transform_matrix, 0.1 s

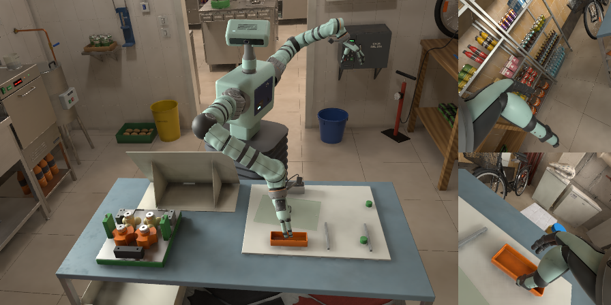R 445 -540 81, 14 19 -97, 39 -91 -12, 56, tips 13 5 104, 20 74 105, 5 74 105. L 360 471 330, 0 0 -100, -100 0 0, 81, tips 13 10 103, 18 -89 104, 3 -89 105. Base. Camera 829 -1432 1003, -48 70 -53, 85 51 -9
right matrix: 0.908 0.394 0.140 0.445 0.365 -0.911 0.192 -0.540 0.203 -0.123 -0.971 0.081; gripper: 0.056; thumb: 0.013 0.005 0.104; index: 0.020 0.074 0.105; middle: 0.005 0.074 0.105
left matrix: 0.000 -1.000 0.003 0.360 -1.000 0.000 -0.002 0.471 0.002 -0.003 -1.000 0.330; gripper: 0.081; thumb: 0.013 0.010 0.103; index: 0.018 -0.089 0.104; middle: 0.003 -0.089 0.105
base: 0.000 0.000 0.000

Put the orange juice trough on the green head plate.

right matrix: 0.908 0.395 0.139 0.445 0.366 -0.910 0.193 -0.539 0.203 -0.124 -0.971 0.078
left matrix: 0.000 -1.000 0.003 0.360 -1.000 0.000 -0.001 0.471 0.001 -0.003 -1.000 0.330
